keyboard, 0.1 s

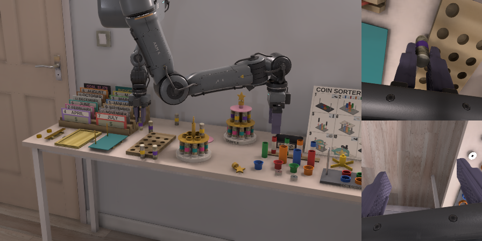R 315 538 1516, 0 100 0, 9 0 100, 94. L -195 720 2120, 0 100 0, 96 0 -28, 19. Base. Camera 824, 0 32 95, 100 1 0

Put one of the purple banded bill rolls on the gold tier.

L> d5 r4 s4 e4 x2
